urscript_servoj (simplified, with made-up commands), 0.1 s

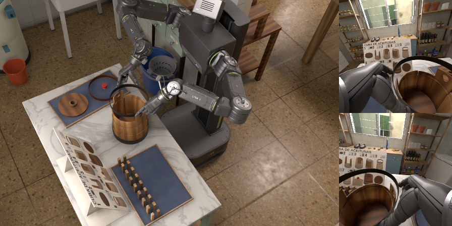R joints 111 26 -98 112 61 -70 126, 532 35 257, 19 51 -84, 94 -35 0, 60, tips 13 -9 102, 13 91 103, 5 37 62, -8 34 55, -18 32 50. L joints 116 65 -103 123 68 -61 100, 526 188 260, 21 -50 -84, -92 -39 0, 59, tips 13 7 102, 13 -91 103, 5 -36 63, -9 -34 55, -18 -33 50. Torso joints 659. Base. Camera 1010 1063 1637, -34 -47 -82, -85 52 6
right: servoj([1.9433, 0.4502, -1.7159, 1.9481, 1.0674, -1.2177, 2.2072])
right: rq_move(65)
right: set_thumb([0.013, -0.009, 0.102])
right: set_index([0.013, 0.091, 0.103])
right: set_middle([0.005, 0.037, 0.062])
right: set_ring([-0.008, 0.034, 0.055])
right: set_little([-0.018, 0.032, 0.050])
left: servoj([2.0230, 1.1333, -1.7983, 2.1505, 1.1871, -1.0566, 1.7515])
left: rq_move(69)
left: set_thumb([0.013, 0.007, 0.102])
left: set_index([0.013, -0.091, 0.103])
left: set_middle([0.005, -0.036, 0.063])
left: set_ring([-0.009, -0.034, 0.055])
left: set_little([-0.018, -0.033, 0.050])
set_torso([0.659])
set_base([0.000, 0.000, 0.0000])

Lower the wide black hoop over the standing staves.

right: servoj([1.9314, 0.4431, -1.7499, 1.9593, 1.0363, -1.1903, 2.2389])
right: rq_move(111)
right: set_thumb([0.017, -0.007, 0.103])
right: set_index([0.017, 0.084, 0.105])
right: set_little([-0.017, 0.032, 0.050])
left: servoj([1.9924, 1.1368, -1.8142, 2.1708, 1.1413, -1.0316, 1.7770])
left: rq_move(78)
left: set_thumb([0.015, 0.007, 0.103])
left: set_index([0.017, -0.088, 0.104])
left: set_little([-0.017, -0.032, 0.049])
set_base([0.000, 0.000, 0.0003])
